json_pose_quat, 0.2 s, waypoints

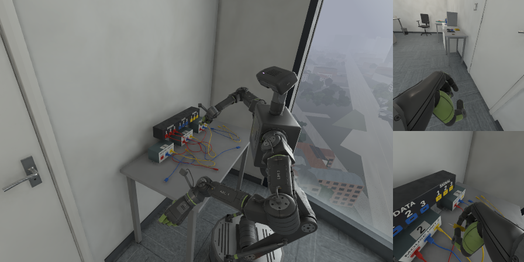R 428 -441 926, 46 -8 -88, -17 -99 0, 0, tips 19 35 106, 19 55 108, 7 45 63, -10 42 57, -21 41 52. L 477 426 912, 60 -22 -77, -34 -94 0, 12, tips 17 -28 106, 18 -66 108, 7 -44 74, -10 -41 66, -21 -39 60. Base. Camera 288 983 1609, 11 -88 -46, -99 -15 5
{"right": {"position": [0.428, -0.441, 0.926], "rotation": [0.020, 0.967, -0.083, 0.240], "gripper": 0.000, "thumb": [0.019, 0.035, 0.106], "index": [0.019, 0.055, 0.108], "middle": [0.007, 0.045, 0.063], "ring": [-0.010, 0.042, 0.057], "little": [-0.021, 0.041, 0.052]}, "left": {"position": [0.477, 0.426, 0.912], "rotation": [0.059, 0.926, -0.162, 0.336], "gripper": 0.012, "thumb": [0.017, -0.028, 0.106], "index": [0.018, -0.066, 0.108], "middle": [0.007, -0.044, 0.074], "ring": [-0.010, -0.041, 0.066], "little": [-0.021, -0.039, 0.060]}, "base": [0.000, 0.000, 0.000]}

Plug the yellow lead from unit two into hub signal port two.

{"right": {"position": [0.415, -0.491, 0.925], "rotation": [0.030, 0.966, -0.125, 0.226], "thumb": [0.018, 0.039, 0.104], "index": [0.019, 0.052, 0.105], "ring": [-0.010, 0.043, 0.057]}, "left": {"position": [0.477, 0.427, 0.912], "rotation": [0.060, 0.926, -0.162, 0.336], "ring": [-0.010, -0.040, 0.065]}}
